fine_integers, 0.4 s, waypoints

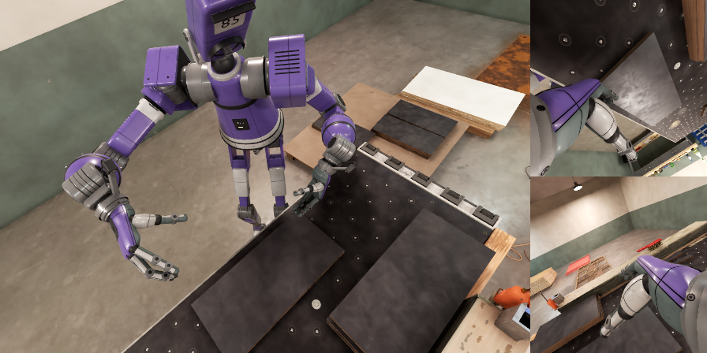R 572 -38 386, -7 83 -55, 99 10 3, 96, tips 15 -12 123, 21 106 124, 4 106 125, -13 107 122. L 328 203 127, 63 -78 0, -6 -5 100, 96, tips 15 12 123, 21 -106 124, 4 -106 125, -13 -107 122. Camera 774 224 878, -59 -15 -79, -6 99 -13
57185,-3781,38558,-15245,-17116,-8483,9600,1497,-1202,12307,2111,10564,12424,396,10632,12533,-1253,10667,12163,32807,20264,12685,15282,4772,5869,9600,1503,1197,12309,2111,-10566,12424,398,-10619,12530,-1255,-10690,12154

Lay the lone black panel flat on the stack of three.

57213,-3791,38552,-15247,-17114,-8487,9600,1492,-1200,12307,2112,10562,12425,393,10631,12533,-1256,10666,12164,30999,19166,12129,14044,5780,6289,9600,1500,1195,12310,2112,-10563,12425,398,-10617,12531,-1257,-10691,12154
